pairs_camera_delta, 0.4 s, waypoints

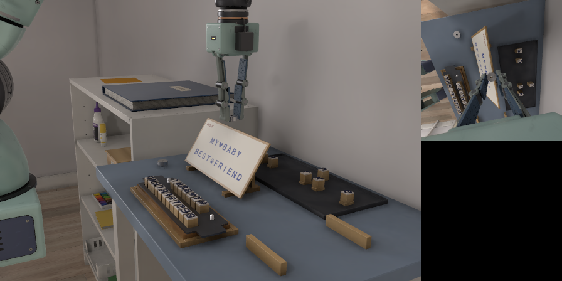R 45 -66 923, 0 96 27, 84 -15 52, 24. Base. Camera 333, 0 -96 -26

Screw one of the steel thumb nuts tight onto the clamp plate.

position x=-23 y=+43 z=-136 rotation rx=-0.1 ry=-19.7 rz=-5.0 grip=-10 | base forward=+0 left=+0 turn_left=+0.0
